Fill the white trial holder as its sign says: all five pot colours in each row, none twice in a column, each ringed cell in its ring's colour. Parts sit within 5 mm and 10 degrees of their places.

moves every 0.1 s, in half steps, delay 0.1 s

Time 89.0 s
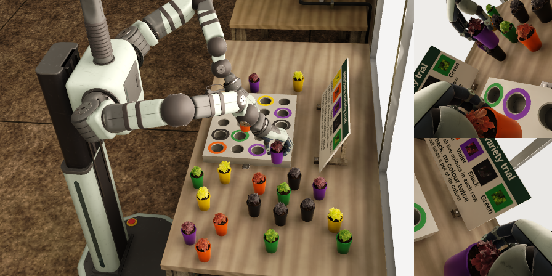C541 R532809590500600500597500522039t513513605i518564605m503563605r490558602e463727542 L510812636500600499416500555038t513488605i518437605m503437605r490442602e471731712

R459504594500476500500 L500500617500486500500
R458506590500476500500 L499500613500486500500
R462508580500478500500 L497502603501488499500
R469510564501482499500 L497504589503490500500
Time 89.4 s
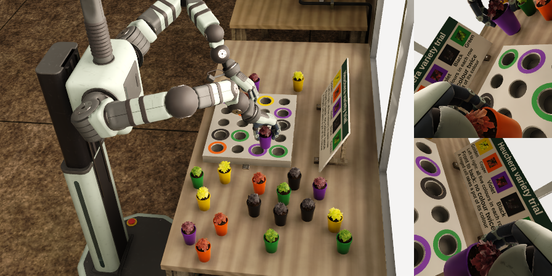C541 R523810609500600500592500539039t513513605i518564605m503563605r490558602e466727550 L511812660500600499411500546038t513488605i518437605m503437605r490442602e454738729

R477514541501488499500 L497506564501492501500
R485516521501492501500 L498506540
R493510507 L499504518
L499500504501498499500
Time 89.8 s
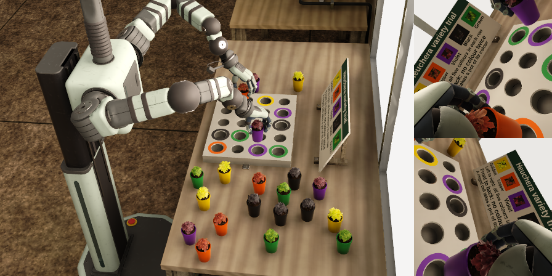C541 R519813617500600500588500547039t513513605i518564605m503563605r490558602e467729553 L510814673499600500409500542038t513488605i518437605m503437605r490442602e447743734

hold
R496498499
hold
hold
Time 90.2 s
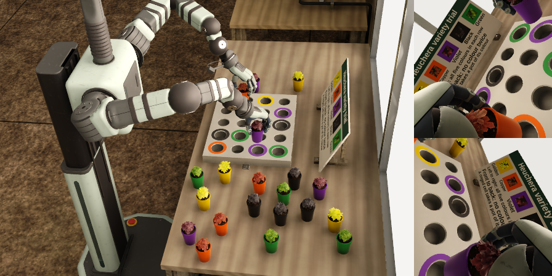C541 R519813618500600500588500547039t513513605i518564605m503563605r490558602e467729554 L510814673500600500409500542038t513488605i518437605m503437605r490442602e447743734

R499498496 L499498496
hold
R499500496
L497496497
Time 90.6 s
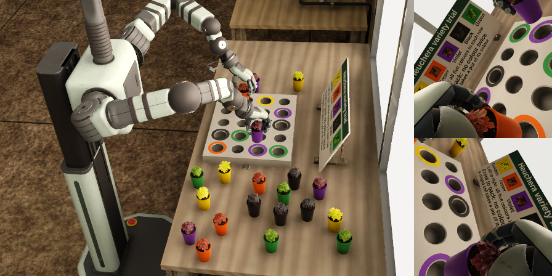C541 R519813617500600500588500547039t513513605i518564605m503563605r490558602e467729553 L511814673500600500409500542038t513488605i518437605m503437605r490442602e447743734

hold
hold
R497518497 L499518496504500499500e517506491
R499542496 L501540493510500498500
